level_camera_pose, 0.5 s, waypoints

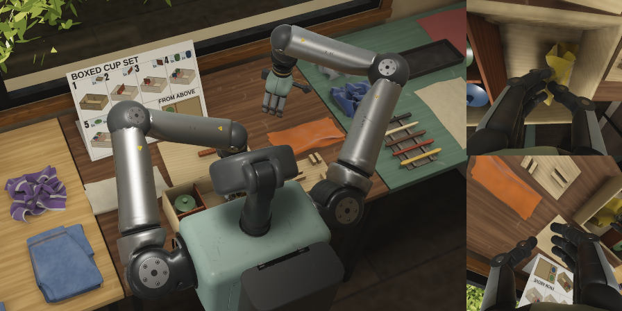R 203 1310 1241, 0 100 0, -36 0 -93, 22, tips 0 -21 145, 23 19 147, 0 19 146, -23 19 147. L 84 1456 1013, 7 100 4, 90 -8 43, 0, tips 0 14 144, 23 2 146, 0 -4 147, -23 1 145. Base. Camera 1554, 4 78 62, 100 -5 0
R551828560500600500464500407022t500500500i500500500m500500500r500500500 L521864503507600504590492543000t500500500i500500500m500500500r500500500 B500500500

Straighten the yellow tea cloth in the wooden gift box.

Rr500499501 L520869503509599505590490543000t500496499i500501499m500504499
